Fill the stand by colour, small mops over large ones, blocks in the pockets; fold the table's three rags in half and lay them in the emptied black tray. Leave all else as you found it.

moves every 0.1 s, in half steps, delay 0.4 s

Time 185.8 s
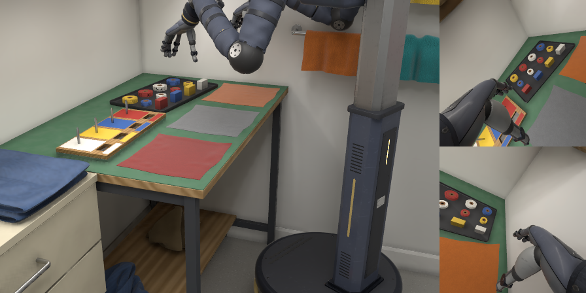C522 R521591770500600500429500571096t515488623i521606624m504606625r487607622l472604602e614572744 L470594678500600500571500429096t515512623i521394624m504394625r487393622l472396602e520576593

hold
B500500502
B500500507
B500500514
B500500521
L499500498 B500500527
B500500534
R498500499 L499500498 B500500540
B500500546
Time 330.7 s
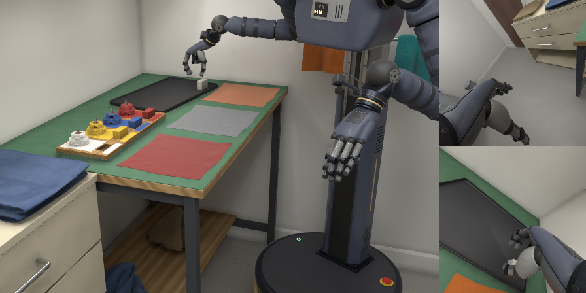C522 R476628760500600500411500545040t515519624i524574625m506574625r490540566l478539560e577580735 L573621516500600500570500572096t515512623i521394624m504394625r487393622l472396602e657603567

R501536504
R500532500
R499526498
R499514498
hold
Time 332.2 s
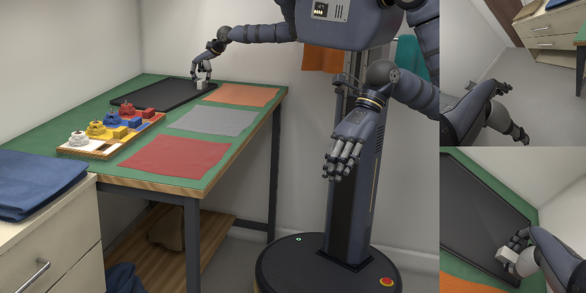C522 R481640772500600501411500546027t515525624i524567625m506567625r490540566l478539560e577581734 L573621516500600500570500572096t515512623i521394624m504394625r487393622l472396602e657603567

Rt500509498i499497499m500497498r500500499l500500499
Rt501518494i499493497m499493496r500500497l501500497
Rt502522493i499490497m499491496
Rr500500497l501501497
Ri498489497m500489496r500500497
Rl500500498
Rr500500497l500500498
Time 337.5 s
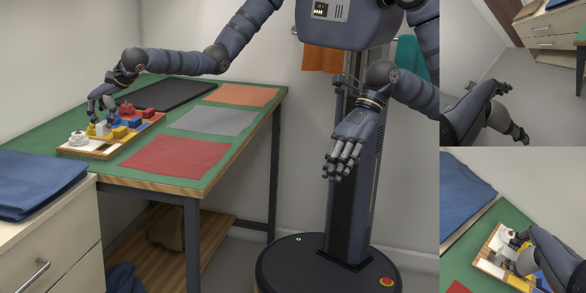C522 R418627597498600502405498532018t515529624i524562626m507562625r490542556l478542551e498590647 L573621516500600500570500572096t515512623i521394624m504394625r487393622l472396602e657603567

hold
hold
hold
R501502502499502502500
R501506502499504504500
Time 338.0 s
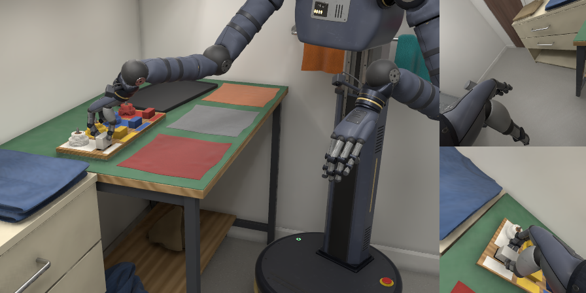C522 R417635597498600502405497532018t515529624i524562626m507562625r490542556l478542551e499590646 L573621516500600500570500572096t515512623i521394624m504394625r487393622l472396602e657603567

R500510500
R500510500
R500508500
R500510500
R500508500
R500506500
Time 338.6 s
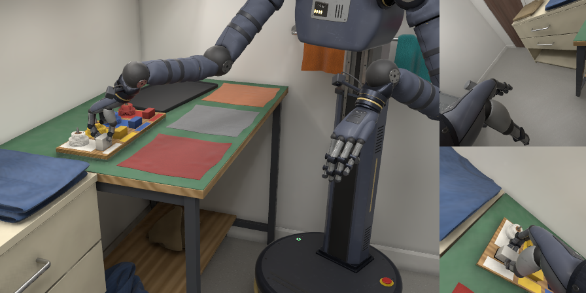C522 R417636597496600502406496534018t515529624i524562626m507562625r490542556l478542551e500591646 L573621516500600500570500572096t515512623i521394624m504394625r487393622l472396602e657603567

hold
hold
hold
Rt501510498i499495499m499494498
Rt499500500i500499500m500499500
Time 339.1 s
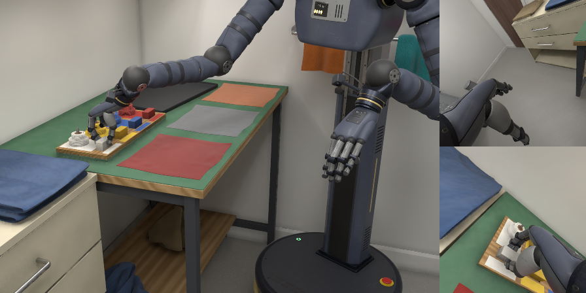C522 R417639597496600502406496534018t515529624i524562626m507562625r490542556l478542551e500591646 L573621516500600500570500572096t515512623i521394624m504394625r487393622l472396602e657603567

R500502500t500499500i500501500m500501500
Rt500498500i500503500m500503500
Rt500497500i500504500m500504500
R502500499t500493500i500509500m500509500r500499502l500499501
Rt500493500i500509500m500509500r501497503l501497503
Rt500496500r500499506l500499504
Rr500500504l500499503
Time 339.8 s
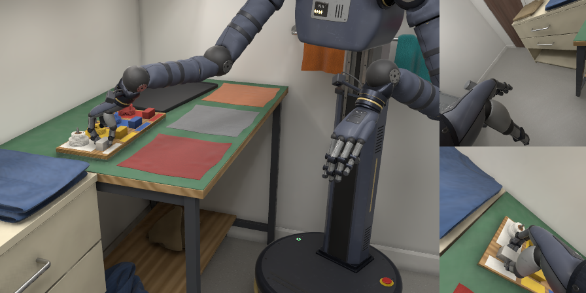C522 R417639597496600502406496534023t515526624i524564626m507564626r490542556l478542551e500591646 L573621516500600500570500572096t515512623i521394624m504394625r487393622l472396602e657603567

Rr500499503l500501504
Rr500500502l501499504
Rr500500502l501499504
Ri500499500r500500502
Rr500500502
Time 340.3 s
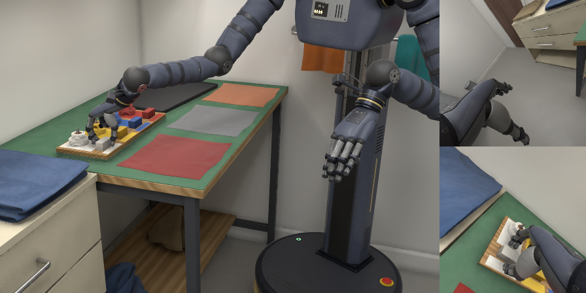C522 R418639597496600502406496534040t515520624i524574626m507574626r490540561l478540555e500591646 L573621516500600500570500572096t515512623i521394624m504394625r487393622l472396602e657603567

Rr500500502
R500492500
R500476500
R500456500
R501436502
R513430511500498500500
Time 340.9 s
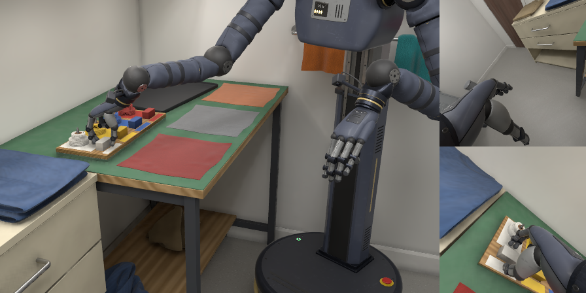C522 R418639597496600502406496534039t515520624i524574626m507575626r490540566l479539560e500591646 L573621516500600500570500572096t515512623i521394624m504394625r487393622l472396602e657603567

R538434525499496498500
R561452541499492496500
R577474551501490496500e532544564
R584492553501490496500
R584496553501490496500
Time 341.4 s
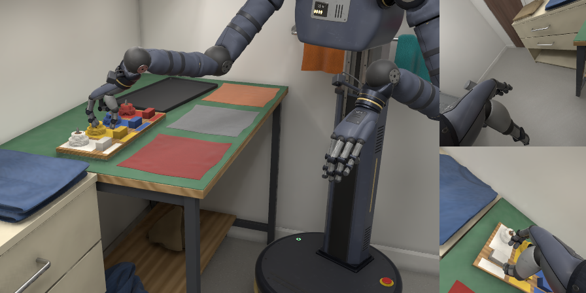C522 R420624598496600501406496533039t515520624i524574626m507575626r490540566l479539560e500591647 L573621516500600500570500572096t515512623i521394624m504394625r487393622l472396602e657603567

R579496551501490496500
R568498543499490496500
R553498533
R536500525501496498500
R521500515
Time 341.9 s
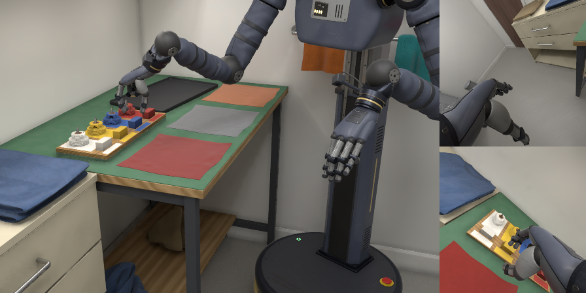C522 R443618613499600500403498523039t515520624i524574626m507575626r490540566l479539560e512604666 L573621516500600500570500572096t515512623i521394624m504394625r487393622l472396602e657603567

R508500506
hold
hold
Rt500499500i500502500
Rt500492501i500510501m499505500r500499505l500500501
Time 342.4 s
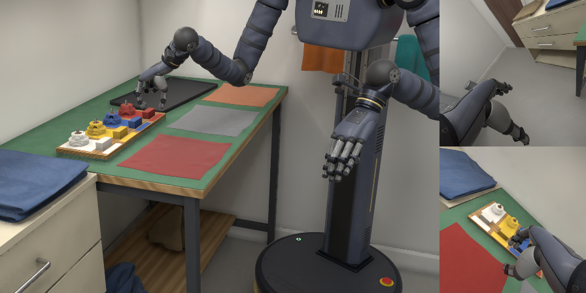C522 R452618618500600500402500520039t515520624i524574626m507575626r490540566l479539560e517607672 L573621516500600500570500572096t515512623i521394624m504394625r487393622l472396602e657603567

Rt500481501i499520501m499515501r499503527l501498514
Rt500474500i498526499m498525501r496529551l499510538
Rt500477497i497518498m498525499r497556548l494542546
Ri498511497r499555526l492564526
Rr501537504l495550504
Rr501519498l499524494
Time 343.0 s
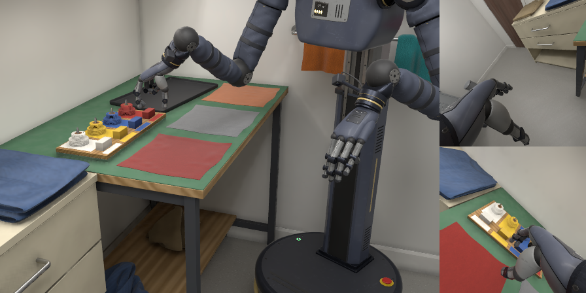C522 R452618618500600500402500520075t515502626i523595627m506590627r489544597l480537578e517607672 L573621516500600500570500572096t515512623i521394624m504394625r487393622l472396602e657603567

Rm500501500l500508496
Rl500505497
R502500499
R502500501 B501500500
R505500505 B503500500
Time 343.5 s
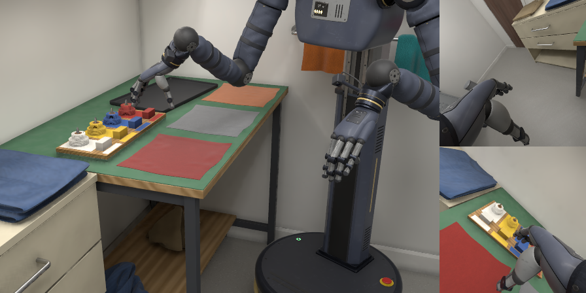C522 R452618618500600500402500520096t515488623i521605624m504606625r488606622l472602604e517607672 L573621516500600500570500572096t515512623i521394624m504394625r487393622l472396602e657603567

R509502510 B506500500
R512502513 B509500501
R512500513e505502519 L500500500 B511500501
R515500515 L502500499 B512500502
R519500517 B513500502
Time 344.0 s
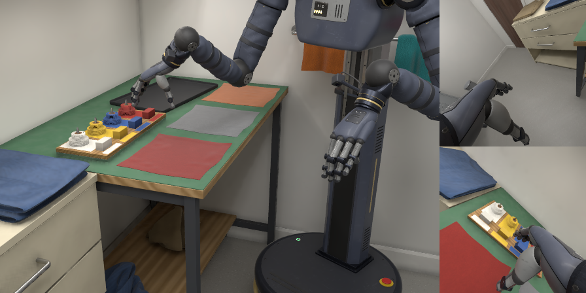C522 R452618619500600500402500520096t515488623i521606624m504606625r488607622l473602604e517607672 L573621516500600500570500571096t515512623i521394624m504394625r487393622l472396602e656603566

R522500519 B514500502
R521500521 B515500501
R521502523 B516500501
R521500523 B515500501
R519500522 B514500501
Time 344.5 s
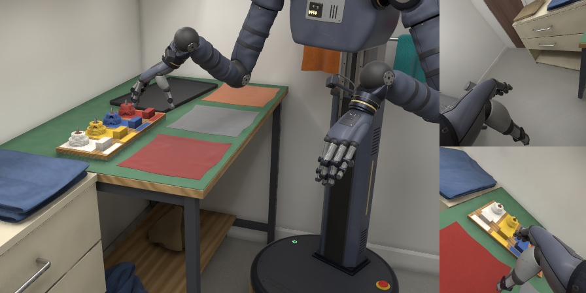C522 R452618618500600500402500520096t515488623i521606624m504606625r488607622l473602604e515608673 L568621511500600500570500571096t515512623i521394624m504394625r487393622l472396602e652603561

R518500520 B513500500
R518500518 L498500501 B512500500
R515500515 B510500500
R510500512 B508500500
R507500509 B506500499
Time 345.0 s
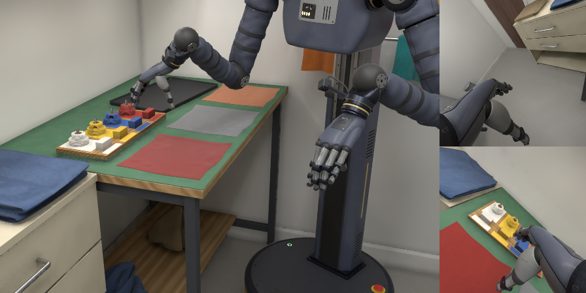C522 R452618618500600500402500520096t515488623i521606624m504606625r488607622l473602603e515609673 L563621505500600500570500572096t515512623i521394624m504394625r487393622l472396602e647603557

R504498507l499502499 L501498502
hold
R500498500 L499500502 B500500498
R501500498 L496500501 B500500496
R501502496 L494500500500502500500 B500500494
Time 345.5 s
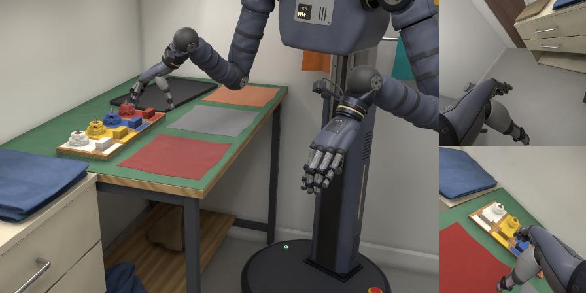C522 R452618618500600500402500519096t515488623i521606624m504606625r488607622l473602603e514610672 L560621502500600500570500572096t515512623i521394624m504394625r487393622l472396602e643603553

R500500494500498500500 L494500502 B500500493
R500500492 L494500502 B500500492
R501500489500498500500 L494498502 B500500491
R503500487500496500500 L494500502500502500500 B500500489
R501500483 L494500502 B500500488
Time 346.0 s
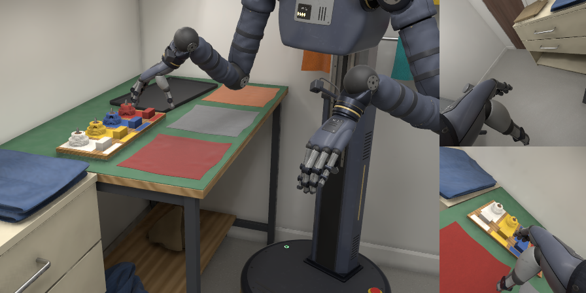C522 R452618619500600500402500520096t515488623i521606624m504606625r488607622l472604602e514610673 L557621503500600500571500570096t515512623i521394624m504394625r487393622l472396602e642603552

R503500481500496500500 L496500501 B500500487
R502500479500496500500 L496500501 B500500486
R504500476500494500500 L494500502500502500500 B500500484
R503500474500494500500 L494500502 B500500483
R503500472500494500500e489498489 L494500502 B500500482
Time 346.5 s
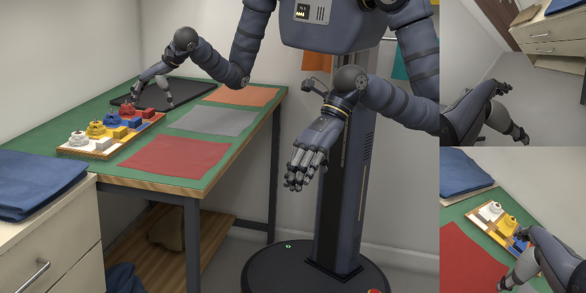C522 R451618621500600500402500521096t515488623i521606624m504606625r488607622l472604602e515610673 L550621505500600500575500566096t515512623i521394624m504394625r487393622l472396602e637603549

R503500468500494500500 B500500481
R503498468498492501500 L496498501500502500500 B500500480
R505500465498492501500 L496498501 B500500479
R504500463500492500500 L496500501 B500500479
R504500462499492498500 B500500478
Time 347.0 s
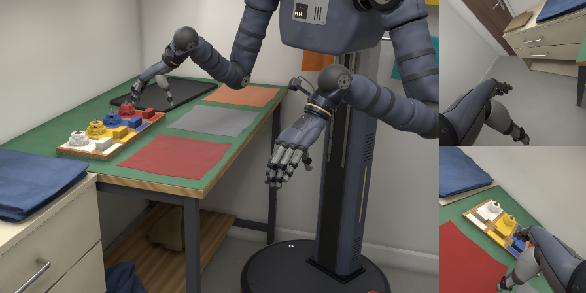C522 R451618622500600501403500522096t515488623i521606624m504606625r488607622l472604602e515610674 L541621507500600500579500561096t515512623i521394624m504394625r487393622l472396602e631603547

R504500462499492498500 L499500502 B500500477
R505500459500492500500 L497500503 B500500476
R505500457500492500500 B500500476
R505500457500490500500 L498500501 B500500476
R505500457500490500500 L500500500500502500500 B500500476
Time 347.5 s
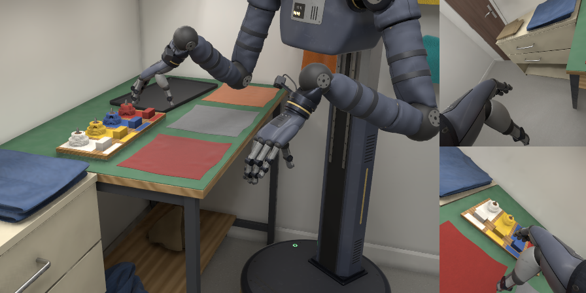C522 R451618623500600500403500523096t515488623i521606624m504606625r488607622l472604602e516610674 L530621512500600500584500554096t515512623i521394624m504394625r487393622l472396602e624604543

R506498455498490501500 B500500476
R506498455498490501500 L500500500 B500500475
R504500455500490500500 L498500501 B500500475
R504500455500490500500 B500500475
R504500455500490500500e490496480 B500500476
